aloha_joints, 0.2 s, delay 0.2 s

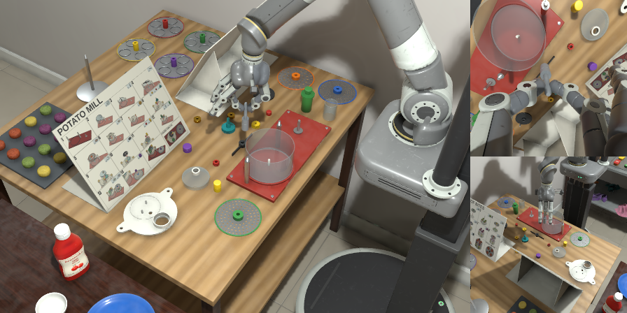R joints -18 24 -14 117 3 41 -50, 550 66 222, 8 5 -100, 82 57 9, 5, tips 0 -17 175, 30 98 176, 0 11 177, -30 94 176. Torso joints 893. Camera -149 1188 1373, 38 -58 -72, -84 -55 0
[-0.319, 0.424, -0.240, 2.043, 0.051, 0.713, -0.879, 0.03, 0.000, -0.017, 0.175, 0.030, 0.098, 0.176, 0.000, 0.011, 0.177, -0.030, 0.094, 0.176, 0.893]

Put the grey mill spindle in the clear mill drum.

[-0.376, 0.279, -0.244, 2.282, 0.041, 0.602, -0.788, 0.00, 0.000, -0.009, 0.172, 0.030, 0.098, 0.175, 0.000, -0.002, 0.171, -0.030, 0.094, 0.176, 0.893]
